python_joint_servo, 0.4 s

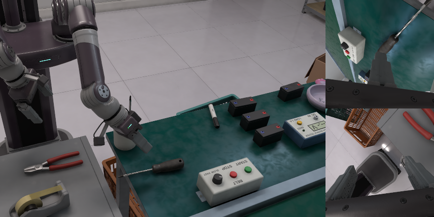R joints -16 27 8 106 37 42 112, 420 6 897, -7 40 -91, 81 -51 -29, 94. L joints -6 65 -10 74 123 -45 -30, 667 254 858, 37 56 -74, -87 -8 -49, 0. Torso joints 616. Camera 1373 -101 1633, -68 38 -62, 43 90 8
right.servo_j([-0.276, 0.468, 0.141, 1.854, 0.641, 0.739, 1.961])
right.gripper.move(0.094)
left.servo_j([-0.113, 1.137, -0.182, 1.296, 2.147, -0.789, -0.528])
left.gripper.move(0.000)
torso.move(0.616)

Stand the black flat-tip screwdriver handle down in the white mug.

left.servo_j([-0.143, 1.236, -0.201, 1.158, 2.278, -0.899, -0.803])
left.gripper.move(0.040)
